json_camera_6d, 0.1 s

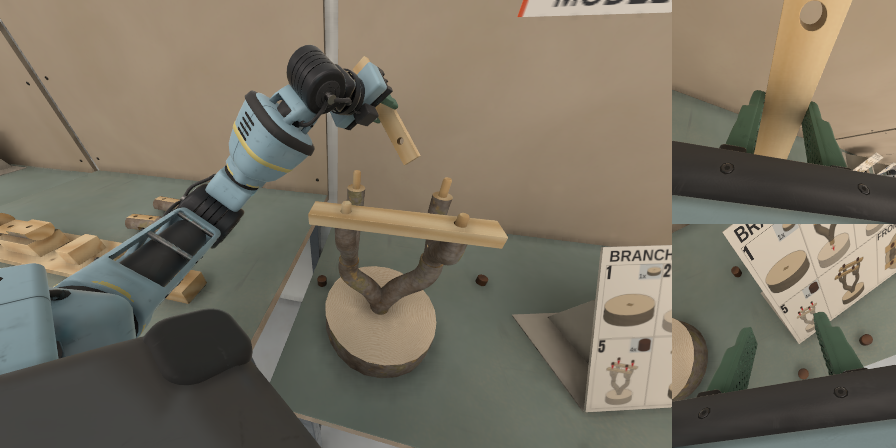R 432 108 189, 28 22 94, 92 23 -32, 54. L 107 -251 497, 66 -15 74, 66 -36 -66, 35. Base. Head 41 36. Camera 514, 0 -81 -59
{"right": {"position": [0.432, 0.108, 0.189], "rotation": [0.290, -0.947, 0.136, 0.916, 0.235, -0.324], "gripper": 0.054}, "left": {"position": [0.107, -0.251, 0.497], "rotation": [-0.370, -0.919, 0.138, 0.656, -0.363, -0.662], "gripper": 0.035}, "base": [0.000, 0.000, 0.000], "head": [0.716, 0.629]}

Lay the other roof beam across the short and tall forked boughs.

{"right": {"position": [0.431, 0.108, 0.189], "rotation": [0.290, -0.947, 0.135, 0.917, 0.235, -0.324], "gripper": 0.054}, "left": {"position": [0.107, -0.232, 0.479], "rotation": [-0.466, -0.845, 0.264, 0.692, -0.534, -0.487], "gripper": 0.000}, "base": [0.000, 0.000, 0.000], "head": [0.715, 0.629]}
